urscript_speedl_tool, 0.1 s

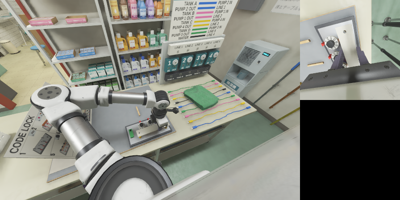R 48 538 294, 0 100 0, 37 0 -93, 39. Base. Camera 630, 0 73 68, 100 0 0

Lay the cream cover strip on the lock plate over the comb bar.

speedl(in_tool([0.001, 0.006, 0.039, 0.00, 0.01, 0.05]), a=5)
rq_move(186)
set_base([0.000, 0.000, 0.00])
